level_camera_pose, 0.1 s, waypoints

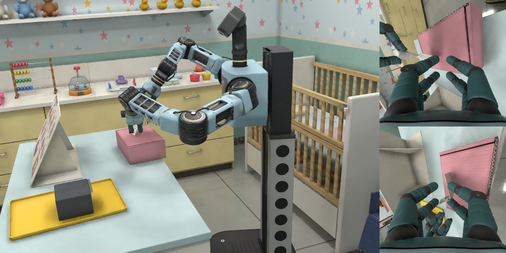R -252 464 1654, -62 77 -15, 75 64 17, 16, tips 18 -16 131, 19 17 131, -19 17 131, -19 -16 131. L -249 504 1518, -6 72 69, 6 69 -72, 12, tips 18 14 131, 19 -14 131, -19 -14 131, -19 15 131. Base. Camera 1481, -2 32 95, 100 5 0
R437616664438577485575564517016t500500500i500500500m500500500r500500500 L438626629494572569506569428012t500500500i500500500m500500500r500500500 B500500500

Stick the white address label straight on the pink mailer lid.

R434616657436576491575565510016i500499500m500499501r500499500 L438626630495572569505569428012t500500501m500499500
